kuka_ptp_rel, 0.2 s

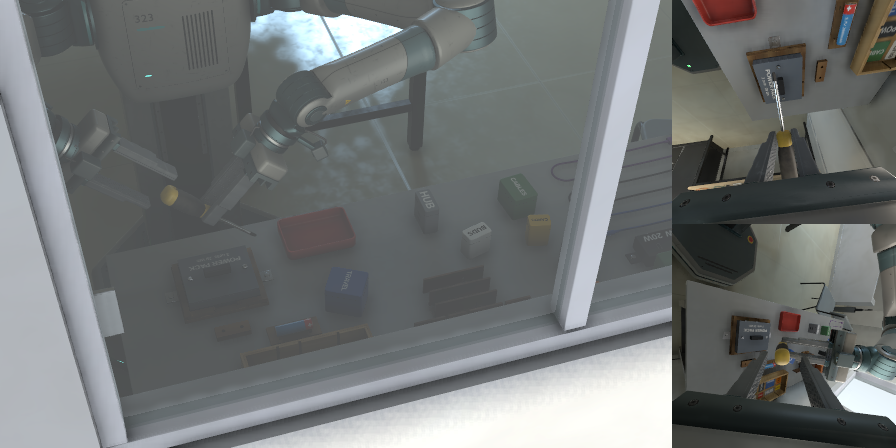R joints 91 50 -67 108 -59 73 -119, 554 -114 261, -1 71 -71, 0 71 71, 60. L joints 106 34 -97 110 116 -47 -21, 554 -33 185, 0 -66 -75, 100 0 0, 26. Torso joints 597. Base. Camera 1875 -185 1446, -68 19 -70, 28 96 -1

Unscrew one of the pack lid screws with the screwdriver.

R: PTP_REL {A1 -1.53, A2 -1.40, A3 -1.09, A4 1.32, A5 -2.56, A6 -2.50, A7 1.27}
L: PTP_REL {A1 0.03, A2 -0.01, A3 -0.01, A4 0.03, A5 -0.02, A6 0.02, A7 0.05}
L: GRIP(0.3)
